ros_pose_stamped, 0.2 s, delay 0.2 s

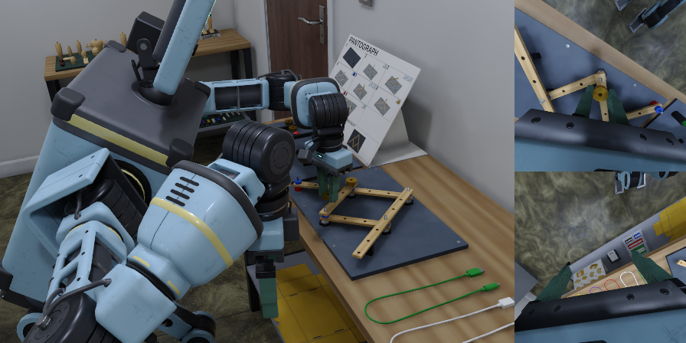R 349 -384 231, 0 -1 -100, 0 100 -1, 110. L 472 91 82, -1 -1 -100, -59 81 0, 26. Base. Camera 386 -995 744, -6 88 -48, 100 3 -8
right_pose: {position: {x: 0.3491, y: -0.3839, z: 0.2307}, orientation: {x: 0.000, y: 1.000, z: -0.003, w: 0.001}}
right_gripper: {position: 0.1100}
left_pose: {position: {x: 0.4719, y: 0.0908, z: 0.0825}, orientation: {x: 0.311, y: -0.950, z: 0.001, w: 0.004}}
left_gripper: {position: 0.0257}
base: {forward: 0.0000, left: 0.0000, turn_left: 0.000}

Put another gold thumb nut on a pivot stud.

right_pose: {position: {x: 0.3491, y: -0.3837, z: 0.2306}, orientation: {x: 0.000, y: 1.000, z: -0.003, w: 0.001}}
left_pose: {position: {x: 0.4715, y: 0.0888, z: 0.0795}, orientation: {x: 0.318, y: -0.948, z: 0.001, w: 0.002}}
left_gripper: {position: 0.0001}
base: {forward: 0.0000, left: 0.0001, turn_left: 0.000}
